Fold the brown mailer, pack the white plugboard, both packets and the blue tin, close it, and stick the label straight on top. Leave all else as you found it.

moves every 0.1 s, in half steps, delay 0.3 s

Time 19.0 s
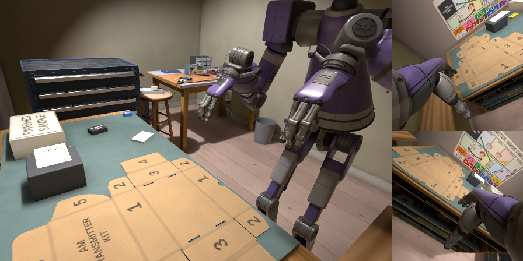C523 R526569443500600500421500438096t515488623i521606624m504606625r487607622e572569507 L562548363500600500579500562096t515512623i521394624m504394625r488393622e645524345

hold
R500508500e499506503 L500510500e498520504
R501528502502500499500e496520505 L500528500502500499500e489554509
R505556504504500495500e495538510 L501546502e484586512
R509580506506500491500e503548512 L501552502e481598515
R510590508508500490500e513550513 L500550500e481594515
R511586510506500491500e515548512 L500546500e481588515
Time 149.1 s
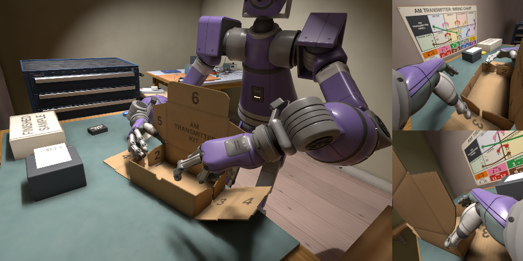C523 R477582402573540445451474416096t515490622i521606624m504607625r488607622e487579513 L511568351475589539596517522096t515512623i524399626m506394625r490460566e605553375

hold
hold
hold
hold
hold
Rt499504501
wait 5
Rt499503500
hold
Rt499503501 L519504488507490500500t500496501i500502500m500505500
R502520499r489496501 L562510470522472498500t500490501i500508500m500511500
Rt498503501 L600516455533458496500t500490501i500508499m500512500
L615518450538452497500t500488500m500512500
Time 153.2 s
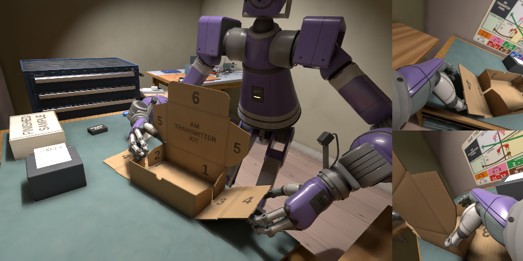C523 R478582402573540445452474416096t515490622i521606624m504607625r487607622e488579513 L543587348438562548550485585068t515495624i523411625m506411625r490460566e643557392

L490478514470554509500t500499500i500503500m500504500
L500480504466552510500t500485499i500507500m500507499r500500499
L501482502464552511500t502470493i499514498m500513496r500500497
L499484503465550513500t503459488i499521496m499519494
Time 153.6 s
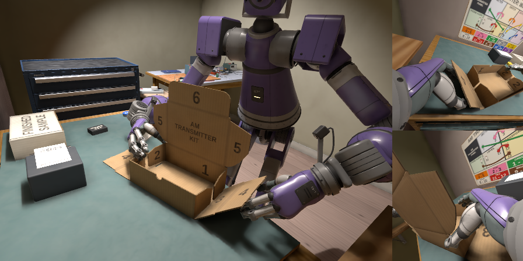C523 R478582402574540445452474416096t515490622i521606624m504607625r487607622e488579513 L539583353452566558574494567051t515487624i523421625m506420626r490460566e636557388

L499484503465550515500i499518496m499517495r500500497
Rt500502501 L493484504465546520500t498521505i501491502m500493503r500500503
Rr490494501 L485484507463546528500m501487505r500500503
L476482511460548538500i501485503
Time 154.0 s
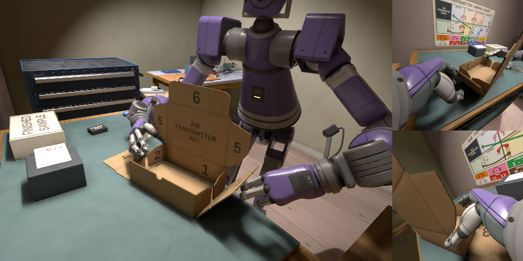C523 R478582402573540445452474416096t515490622i521606624m504607625r487607622e488579513 L540580354466576555591512540013t517461619i523434624m506432622r490460564e631557385

L470480512459548540500i501493500
Rr490496501 L477488508472532527500i501496500
hold
hold
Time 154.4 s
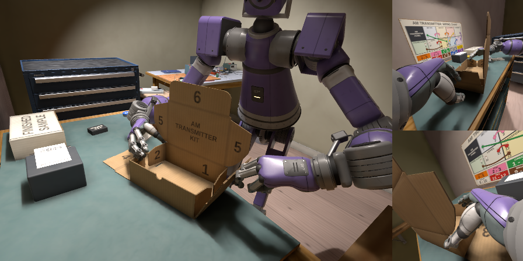C523 R478582402573540445452474416096t516489622i521606624m504607625r487606622e488579513 L537576355467583545593537501037t515478624i523426625m506426625r490460566e624559384

hold
Li499500500
Li500501500
Li500501500
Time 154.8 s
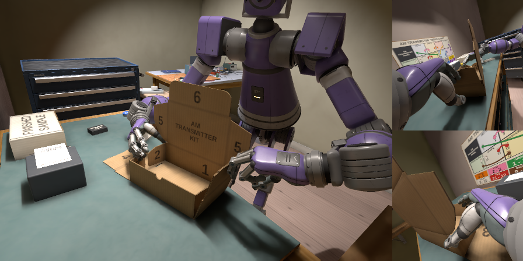C523 R478582402574540445452475416096t516489623i521606624m504607625r487607621e488579513 L534574357462584540587547483043t515482624i524423625m506425625r490460566e620560383

Li500501500
Li500501500
Rt499503500
Li500501500
hold
Rr491496502
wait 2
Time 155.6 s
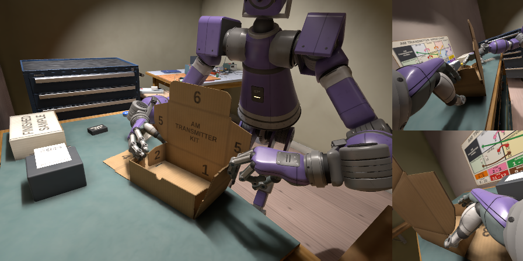C523 R478582402574540445452475416096t516490622i521606624m504607625r487607621e488579513 L534574356462584540587547483042t515482624i524425625m506425625r490460566e620560383

L496502498500502500500
hold
Rr491494501
L494500499498504504500
Rr491494501 L481496503492514517500
L464492511486524530500
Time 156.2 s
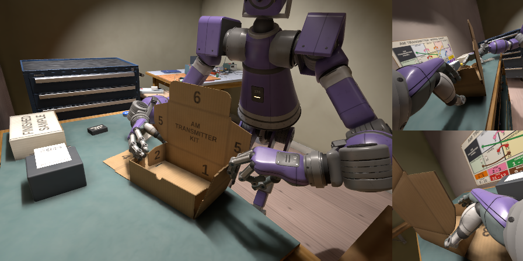C523 R478582402573540445451475416096t516490622i521606624m504607625r488608622e488579513 L534574356463584540587547483042t515482624i524425625m506425625r490460566e620560383

L450492522484528539500
L443496529487526539500
L434506535492520531500
L438518533494514520500
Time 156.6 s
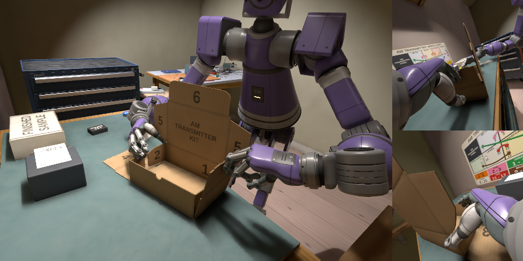C523 R478582402573540445451475416096t516490622i521606624m504607625r488607621e488579513 L529573358455580539576557469042t515482624i524425625m506425625r490460566e613563383

Rr491494502 L457538525492506503500
L475548513492502491500i500497500
L490534504
Li500499500
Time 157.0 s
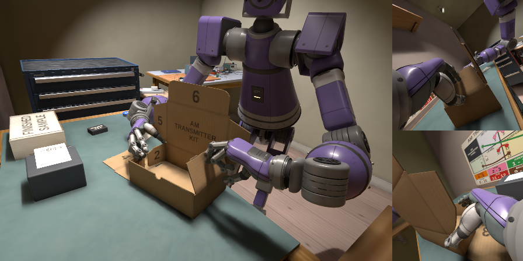C523 R478582402573540445451475416096t516491622i521606624m504607625r487607621e488579513 L517574365445573541558569456040t515482624i524427625m506425625r490460566e603566386

hold
Rr491493502 Lm499502500
Li500501500m499503500
Lt501500500
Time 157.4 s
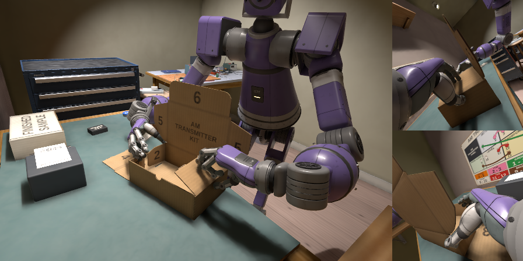C523 R478582402574540445452475416096t515491622i521606624m504607625r487608621e488579513 L516580366448576539561565454043t515482624i524424625m507423625r490460566e602567386

Rr491492503 Lm500503500
Lm500503500
hold
Lt500499500m500503500
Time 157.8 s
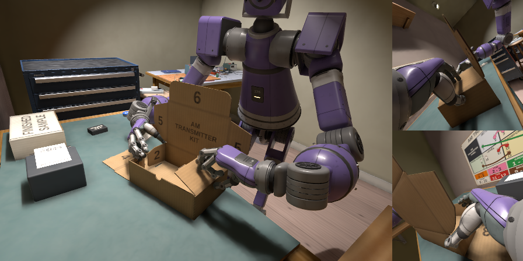C523 R478582402574540445452475416096t515491622i521606624m504607625r487608621e488579513 L516580366448576539561565454042t515482624i524425625m506424625r490460566e602567386

hold
Lm500504499
hold
Rr491491502
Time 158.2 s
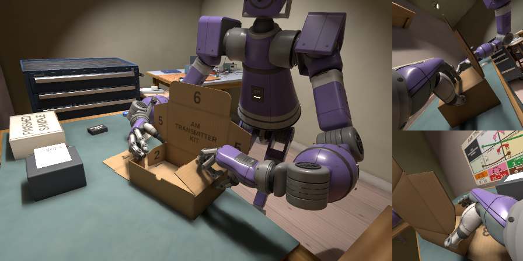C523 R478582402573540445451474416096t515491622i521606624m504607625r487608622e488579513 L515580366448576539561565454042t515482624i524425625m506424626r490460566e602567386

hold
hold
hold
hold
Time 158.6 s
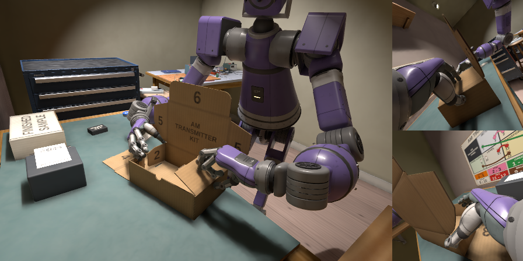C523 R478582402573540445452474416096t515491622i521606624m504607625r487606621e488579513 L515580366448576539561565454041t515482624i524425625m506425625r490460566e602567386

Lt500499500
Rr491492501 Lm501502500
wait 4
R499516498r491494502
R499514498507498496500 Lm499501500
R499514498r491494503
R498512497504500495500
Rr493494502
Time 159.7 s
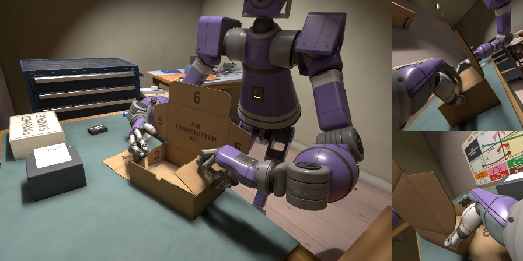C523 R478582402574540446452474416096t515490622i521606624m504607625r487606621e487579513 L515580366448576539561565454041t515482624i524425625m507426625r490460566e602567386

R499514498t499502501 Lm500500501
Rr494496501
hold
Rr494498501
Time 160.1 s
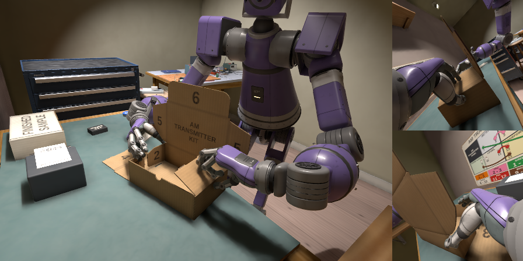C523 R477582402573540445452473417096t515489622i521606624m504607625r486605623e488579513 L516580366448576539561565454041t515481624i524425625m506426625r490460566e602567386

hold
Rr495498500
hold
Rt500504501r495498500
Lm500499499
Rr495499501
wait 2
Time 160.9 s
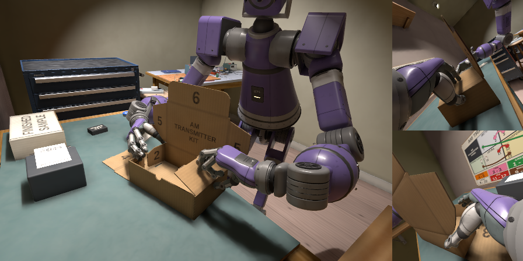C523 R477582402574540445452474416096t515489623i521606624m504607625r487606622e487579513 L516580366448576539561565454041t515481624i524425625m506425626r490460566e602567386

R499512498t500503500r495498500
R499510498503500498500 Lm500500501
R499508498
R499506498502500499500t500503501
R499506498 Lt500501500
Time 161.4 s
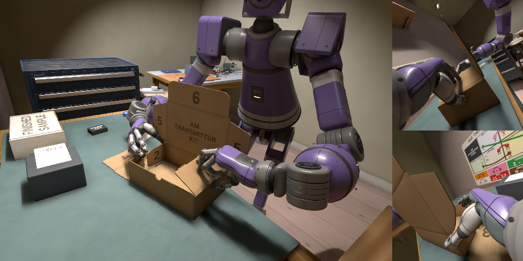C523 R477582402574540445452474416096t515490623i521606624m504607625r487606622e487579513 L516580366448576539561565455041t515481624i524425625m506425625r490460566e602567386

Rr497499500
hold
Rr498500501
Rt501503501r498500501
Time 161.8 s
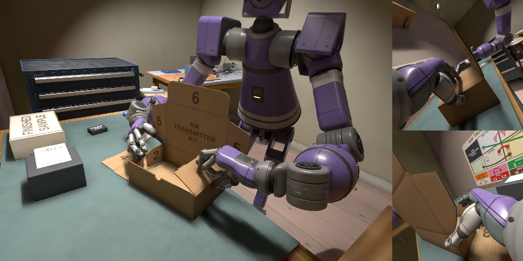C523 R477582401574540445452473416096t515490623i521606624m504607625r486606621e487579512 L515580366448576539561565455042t515482624i524425625m506425625r490460566e602567386

hold
Rr499499500
L498504501498500497500t500497500i500502500m500503500
L492508503488500484500t500494500
Rt500503500 L487514506475498468500t501485497i499507499m500507498r500500497
L485518507470498460500t501490498i499504499m500505498
Rr499499501 L485520507472498461500t500495499i500501500m500504499r500500497e495472474
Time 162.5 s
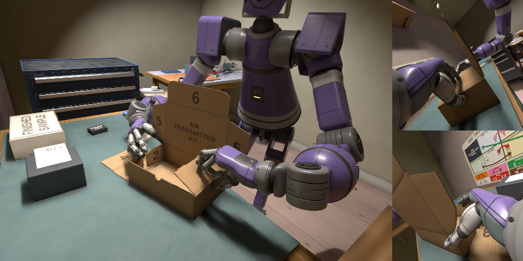C523 R477582401574540445452474416096t516490623i521606624m504607625r487607622e487579512 L515580366450578538562563454040t515481624i524426625m506425625r490460566e602566385

Rt500501500r499498501 L489516505483500473500m500501500r500499498
Lr500499498
L497508502499500498500r500499498
Rr499496501
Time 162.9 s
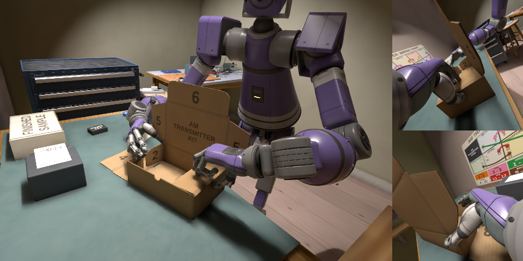C523 R477582401574540445452474416096t516491623i521606624m504607625r487609621e487579512 L514583367471594521576535445032t516476623i523429625m507428624r490460563e602561381

Lr500499498
Rr499496501 Lt500498500
Rt499501500 Lt500499500i500499500m500499501
hold
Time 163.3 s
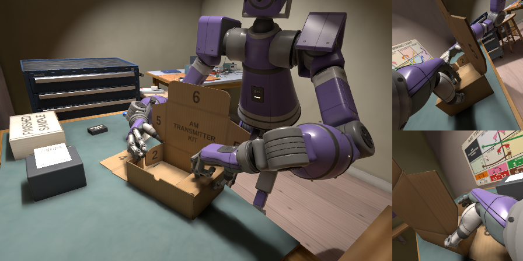C523 R477582401574540445452474416096t516491622i521606624m504607625r488608621e487579512 L514583367473594519576533444033t515476624i523429625m506429624r490458560e602561381

Lt499500500r500501501
Li500499500m500499501
L497506499t500499500
hold
Rr499497501 Lt500497500i500501500m500501501
Lm500501500r500500499
L497506502498500497500t500496499
L493514504486500483500t500497499r500499498
Rr498497501 L488522508477500467500t500498500r500499499
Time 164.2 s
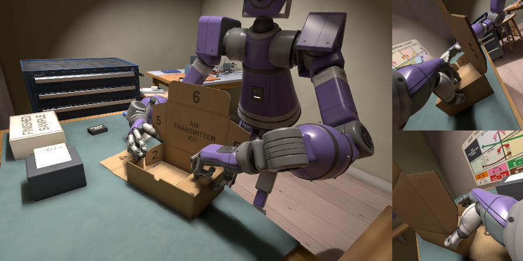C523 R477582401574540445452474416096t516491622i521606624m504607625r488607621e487579512 L514584367473594519576533444035t515477624i524427625m507427625r490459560e602561381

L487528509471498459500t500499500m500500501
L488530508470498457500t500496500
L490534506470498457500t501494499
L492534505472500461500t501492499i500502500m500503500
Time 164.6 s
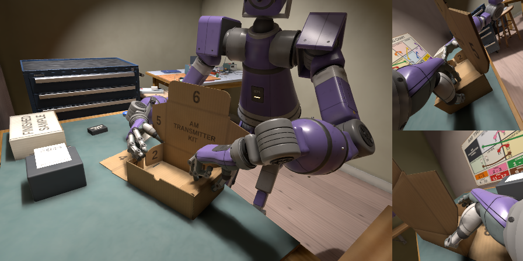C523 R477582401574540445452474416096t516491622i521606624m504607625r488607621e487579512 L513586367488599509580515442036t515479624i524428625m507428624r490458558e598558378

Rt499502500 L495524503483500477500t501493499
L497510502495500492500t501494499i500501500
Lt500495499m499500500
Rt498501501 Lt500496499i500499500m500499500r500501501
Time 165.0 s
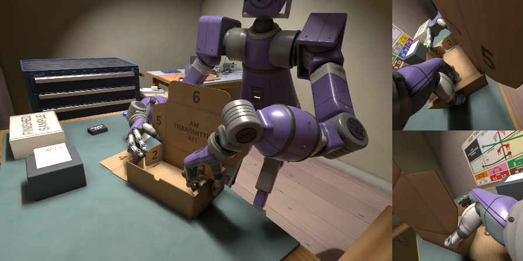C523 R477582401574540445452474416096t516491622i521606624m504607625r488607621e487579512 L512592368516598489580481443036t515479624i524429625m507428625r490458558e591555377

Lt500498500r500501502
Lm500499500r500501503
Lt501496500
Rt500503500 Lt501494499i500501500
